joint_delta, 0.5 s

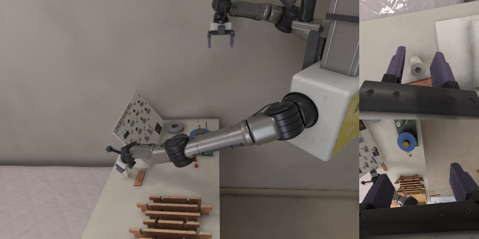R joints 114 7 -85 66 -68 103 -75, 546 29 574, 0 6 -100, -66 -75 -5, 94. L joints 59 47 -78 33 77 -33 -162, 647 641 79, 50 25 -83, 45 -89 0, 44. Torso joints 453. Base. Camera -307 816 987, 70 -41 -59, -57 -81 -12

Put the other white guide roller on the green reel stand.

L498488507477512499478464 B500500500
